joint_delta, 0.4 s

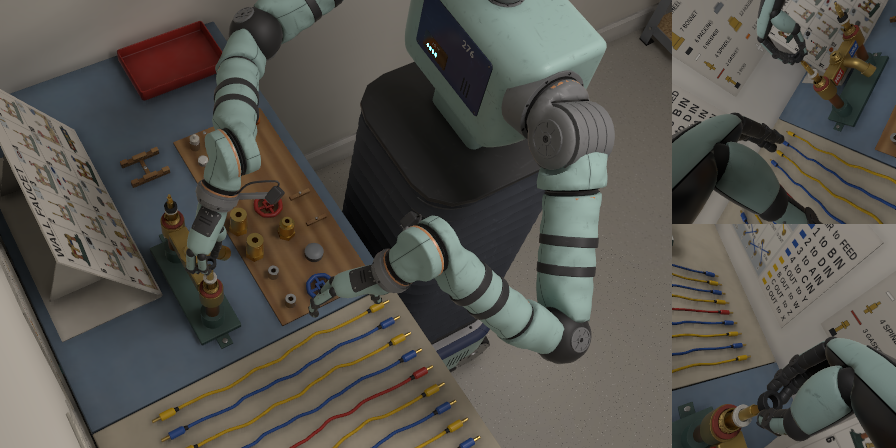R joints 71 12 -49 70 66 -83 56, 565 83 224, 0 2 -100, 86 51 1, 15, tips 13 21 105, 20 49 106, 5 48 105. L joints 22 49 -5 131 89 -114 60, 410 255 245, 0 0 -100, -94 34 0, 81, tips 13 10 103, 18 -89 104, 3 -90 105. Torso joints 343. Base. Camera 813 695 1458, -32 -40 -86, -86 50 9

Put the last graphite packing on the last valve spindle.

R479492490486470538485485t501514497i499492497m500495498 B500500500
